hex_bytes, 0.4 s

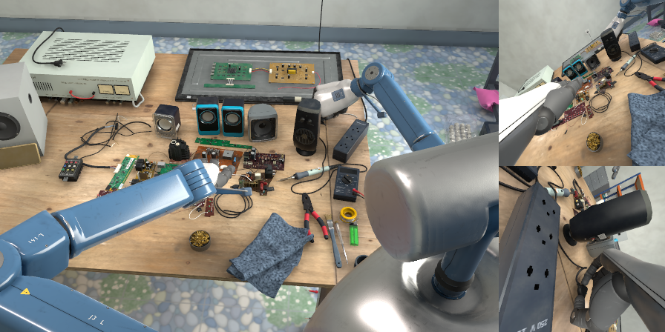R 231 1115 1371, -23 85 47, -93 -6 -35, 13, tips 24 41 154, 25 90 156, 9 62 91, -14 59 81, -31 59 73. L -115 967 824, 0 100 4, 6 4 -100, 42, tips 79 -148 105, 38 -203 137, 6 -218 145, -25 -206 139, -57 -175 121. Camera 1575, -1 70 71, 100 2 0

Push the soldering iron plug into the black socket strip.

86A7A46C2833A6BA2CFFF7F47FF7FA8008098028008197EE807810801800800800C576BB90596C85C925B08800800800800800800800800800800800800800800800
